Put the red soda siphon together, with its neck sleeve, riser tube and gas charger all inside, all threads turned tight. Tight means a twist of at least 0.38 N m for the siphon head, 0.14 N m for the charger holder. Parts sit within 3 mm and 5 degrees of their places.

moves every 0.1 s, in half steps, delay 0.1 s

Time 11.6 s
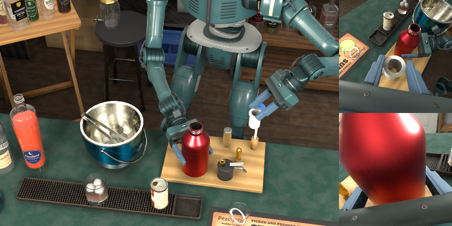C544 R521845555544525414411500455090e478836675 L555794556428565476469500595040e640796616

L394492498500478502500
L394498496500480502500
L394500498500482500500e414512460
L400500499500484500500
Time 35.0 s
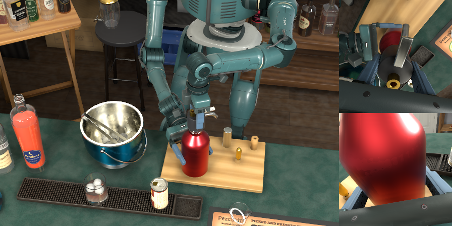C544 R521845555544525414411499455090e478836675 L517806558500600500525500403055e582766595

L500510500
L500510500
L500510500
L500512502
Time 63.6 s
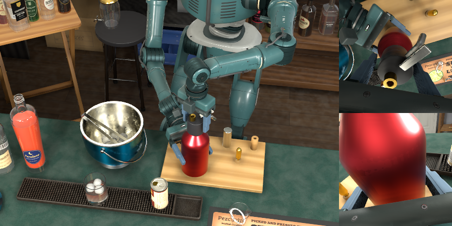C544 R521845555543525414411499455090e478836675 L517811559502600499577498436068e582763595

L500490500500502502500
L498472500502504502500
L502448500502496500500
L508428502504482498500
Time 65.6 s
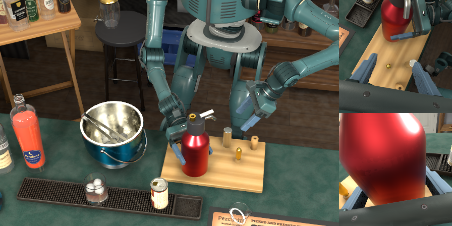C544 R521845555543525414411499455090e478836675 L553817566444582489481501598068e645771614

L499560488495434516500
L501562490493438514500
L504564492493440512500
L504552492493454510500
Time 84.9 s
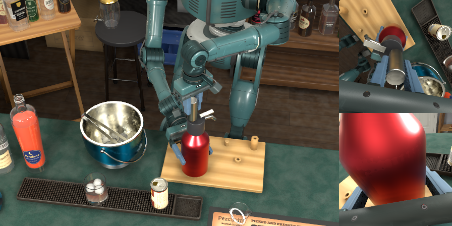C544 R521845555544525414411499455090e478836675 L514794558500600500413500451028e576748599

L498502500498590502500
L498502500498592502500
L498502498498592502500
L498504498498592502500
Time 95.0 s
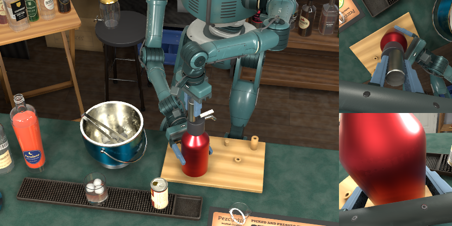C544 R521845555544526414411499455090e478836675 L514795558501600500439501580028e576752597

L498502500500544502500
L498502500500568502500
L498502500500586502500
L498502500500590504500
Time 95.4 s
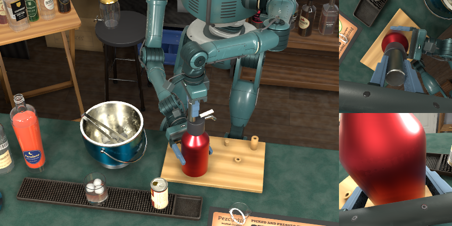C544 R521845555544526414411499455090e478836675 L514795557501600500477500597028e576752597

L498502500500592504500
L498504500500590502500
L498502500500592502500
L498502500500592502500
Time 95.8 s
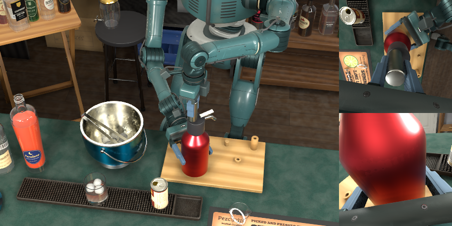C544 R521845555543525414411499455090e478836675 L514795557501600500545500589028e577753597

L498502500500590502500
L498502500500592502500
L498502500500592502500
L498502500500592502500
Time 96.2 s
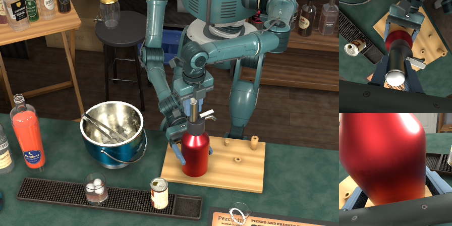C544 R521845555543526414411499455090e478836675 L514795557501600500592500539028e577754597

L498502500500590502500
L498502500500590502500
L498502502500592502500
L498502502500592502500
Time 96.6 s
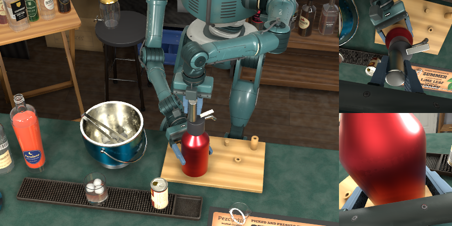C544 R521845555543526414411499455090e478836675 L514795557501600500596499472028e576754597

L498502500500574502500
L498500500502536502500
L498500500500510502500
hold
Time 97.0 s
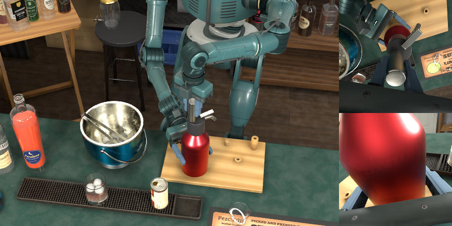C544 R521845555543526414411499455090e478836675 L514795557501600500576499435028e576754597

hold
L500500500500500500514
hold
hold
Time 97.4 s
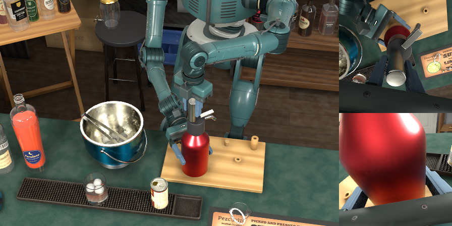C544 R521845555543526414411499455090e478836675 L514795557501600500575499434037e576754597

hold
L500500500500478502500
L500500500502432502500
L500500500502400500500
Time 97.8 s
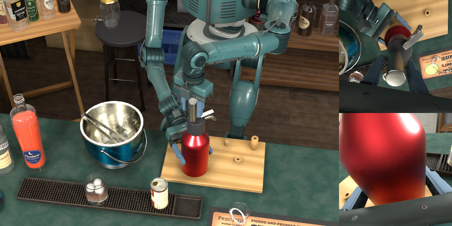C544 R521845555543526414411499455090e478836675 L514795557500600500584500445042e577754597

L500500500500390500500
L500500500500388500500
L500500500502386500500
L500500500502388500500
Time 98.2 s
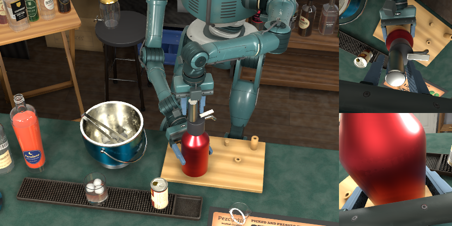C544 R521845555543526414411499455090e478836675 L514795557500600500597500526042e577754597

L500500500500388500500
L500500500500388500500
L500500500500386500500
L500500500502386500500
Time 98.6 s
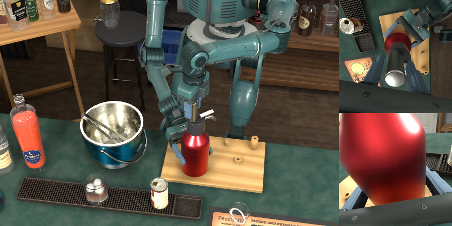C544 R521845555543526414411499455090e478836675 L514795557500600500534500594042e577754597

L500500500502388500500
L500500500500388500500
L500500500500388500500
L500500500502388500500
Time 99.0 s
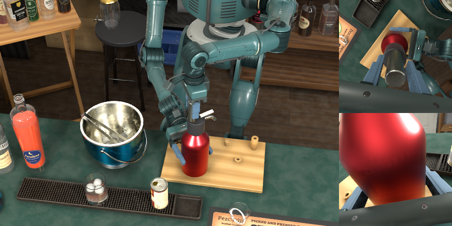C544 R521845555543526414411499455090e478836675 L514795557500600500460500592042e577754597

L500500500502386500500
L500500500500388498500
L500500500500388498500
L500500500500388500500
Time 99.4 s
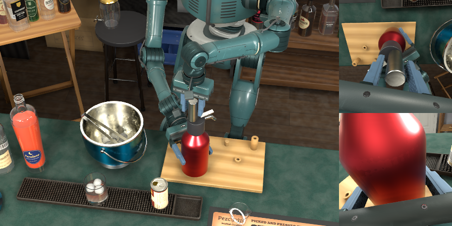C544 R521845555544526414411499455090e478836675 L514795557500600500402500519042e576753597

L500500500500388500500
L500500500502386500500
L500500500502386500500
L500500500500388500500
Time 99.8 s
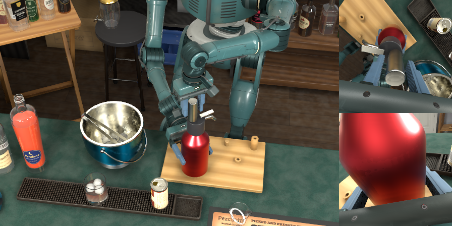C544 R521845555544526414411499455090e478836675 L514795557500600500422500438042e576752597

L500500500500388500500
L500500500502388500500
L500500500502388500500
L500500500500410500500
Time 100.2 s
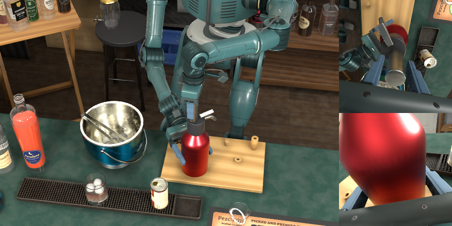C544 R521845555544526414411499455090e478836675 L514795557500600500495500400042e577752597

L500500500500454500500
hold
hold
L500500500500500500460
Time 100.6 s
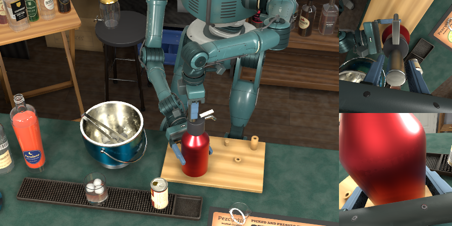C544 R521845555544526414411499455090e478836675 L514795557500600500516500401042e577751597

L500500500500500500460
L500500500500502500462
hold
L500500500500500500500
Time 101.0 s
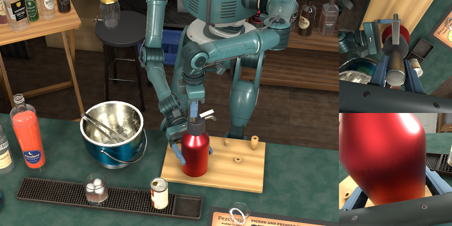C544 R521845555544526414411499455090e478836675 L514795557500600500515500401028e577751597

L500502500
hold
L500504500
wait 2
L500504500500504500500
L500504500500534500500
L500504500500570500500
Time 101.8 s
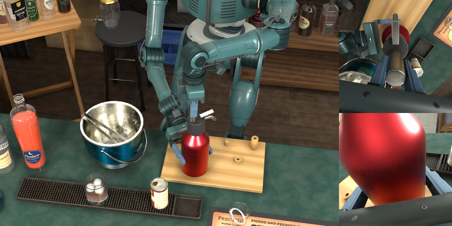C544 R521845555544526414411499455090e478836675 L514795557500600500505500400028e577752597

L500504500500588500500
L500504500500592500500
L500502500498592500500
L500502500498594500500
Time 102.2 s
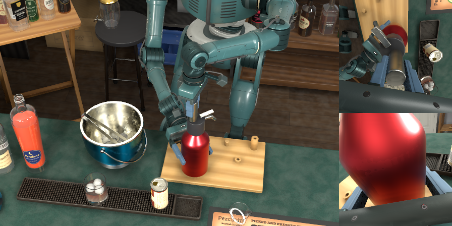C544 R521845555544526414411499455090e478836675 L514795558500600500449500414028e576752597

L500502498498594500500
L500502498498590502500
L500502498498590502500
L498502498498592502500
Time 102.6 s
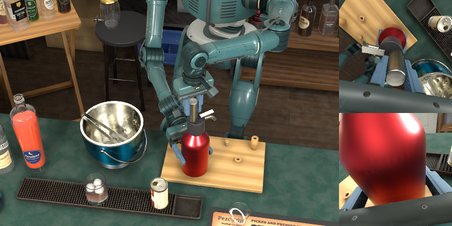C544 R521845555543526414411499455090e478836675 L514795558500600501405501468028e576753597

L498502498498590502500
L498502498498590502500
L498504498498592502500
L498502498498586502500
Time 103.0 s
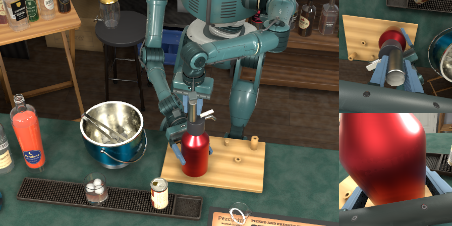C544 R521845555544526414411499455090e478836675 L514795558501600500410501544028e576753597

L498502498498564502500
L498502498500542502500
L498502500500532504500
L498502500498530504500
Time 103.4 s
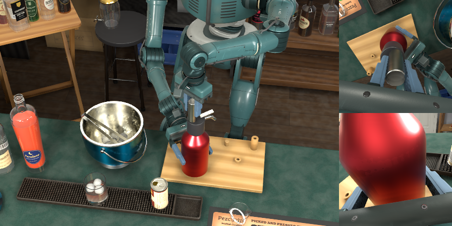C544 R521845555544526414411500455090e478836675 L514796557501600500431501572028e576754597

L498502500498532502500
L498502498500530502500
L498502498500540502500
L498502500500564502500
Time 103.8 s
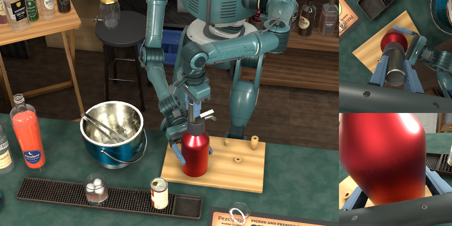C544 R521845555544526414411499455090e478836675 L514796557501600500450500587028e576754597

L498502500500582502500
L498502500500588502500
L498502500500592502500
L498502500500592502500
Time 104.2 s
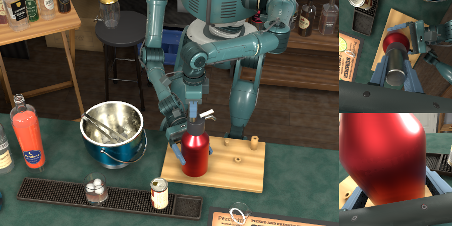C544 R521845555544525414411499455090e478836675 L514796557501600500510500600028e576754597

L498502500500592502500
L498502500500592502500
L498502500500590502500
L498502500500590502500
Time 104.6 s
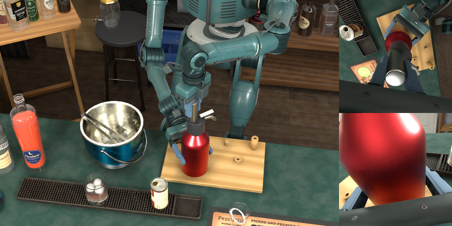C544 R521845555543525414411499455090e478836675 L514796557501600499572500570028e576755597

L498502502500592502500
L498502502502592502500
L498502500502592502500
L498502502500590502500
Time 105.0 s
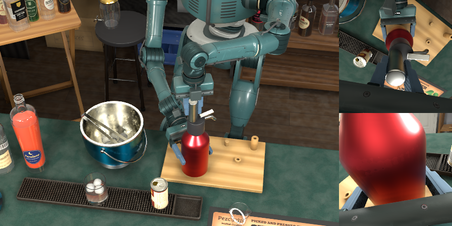C544 R521845555543526414411499455090e478836675 L514796557501600500600499507028e576755597

L498502502500590502500
L498502500502592502500
L500502500502580500500
L500502502500544500500
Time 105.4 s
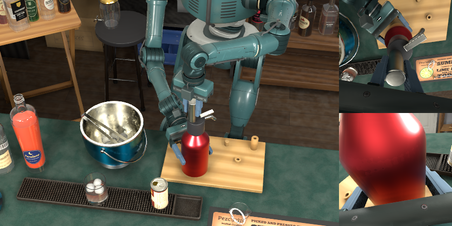C544 R521845555543526414411499455090e478836675 L514796557501600500578499438028e576755597

L500502502500514502500
hold
hold
L500500500500500500513
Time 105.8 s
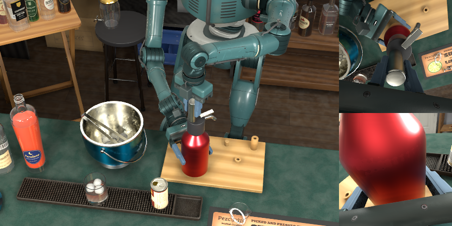C544 R521845555543525414411499455090e478836675 L514796557500600499574499433028e577755597

hold
hold
hold
L500500500502486500500
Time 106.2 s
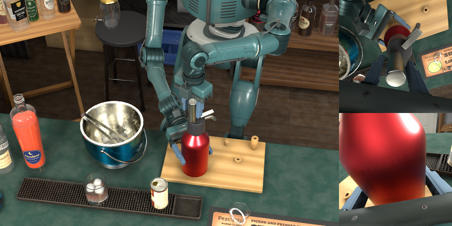C544 R521845555543526414411499455090e478836675 L514796558500600499574499433041e577755597

L500500500502444500500
L500500500500406500500
L500500500500392500500
L500500500500388500500
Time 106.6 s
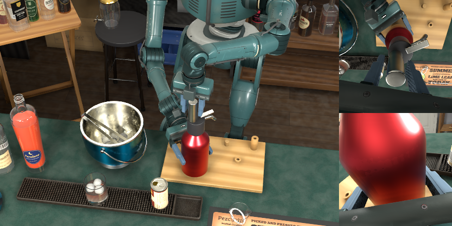C544 R521845555543526414411499455090e478836675 L514796558500600500597499476041e576755597

L500500500500388500500
L500500500500390502500
L500500500502390502500
L500500500502390500500
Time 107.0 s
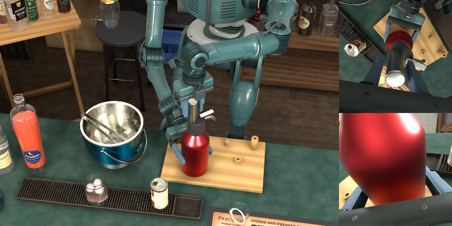C544 R521845555544526414411499455090e478836675 L514796558500600500582500557041e577755597

L500500500502390500500
L500500500500404500500
L500500500500446500500
L500500500500484500500
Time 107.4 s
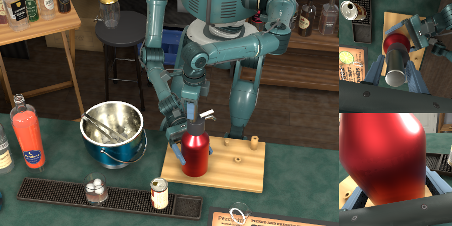C544 R521845555544526414411499455090e478836675 L514796558500600500522500598041e577755597

hold
hold
L500500500500500500460
hold
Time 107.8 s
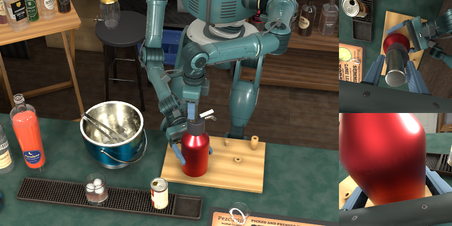C544 R521845555544526414411499455090e478836675 L514796558500600500519500598040e577755597

hold
hold
hold
L500502500
L500504500
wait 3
L500504500500512500500
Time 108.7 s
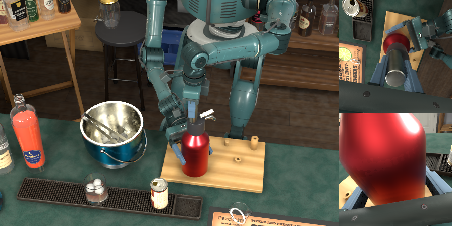C544 R521845555544526414411499455090e478836675 L514796558500600500519500598028e577755597

L500504500500546500500
L500504500500578500500
L500504500500590500500
L500504500498592500500
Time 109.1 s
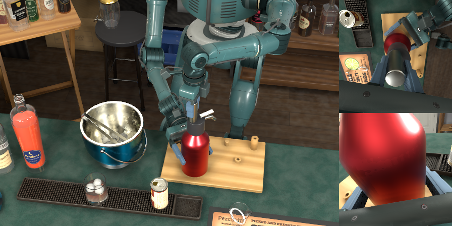C544 R521845555544526414411499455090e478836675 L514796558500600500549500587028e577755597

L500504500498592500500
L500502498498592500500
L500502498498592500500
L500504500498586502500
